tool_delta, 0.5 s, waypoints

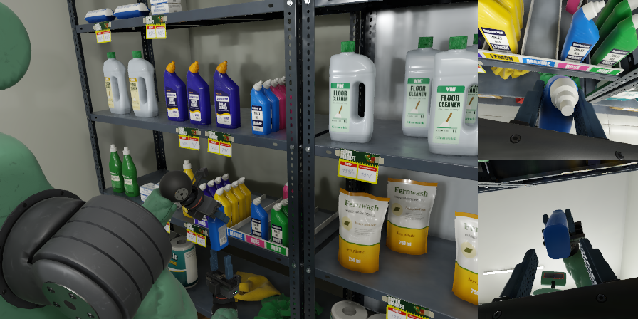R -94 643 1090, 0 -100 0, -70 0 71, 55. L -86 514 1099, 51 70 50, 70 0 -71, 37. Base. Camera 642, -2 29 96, 100 6 0

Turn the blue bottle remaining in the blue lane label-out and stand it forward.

R496498566500499508500 L501500499500500500490 B500500500
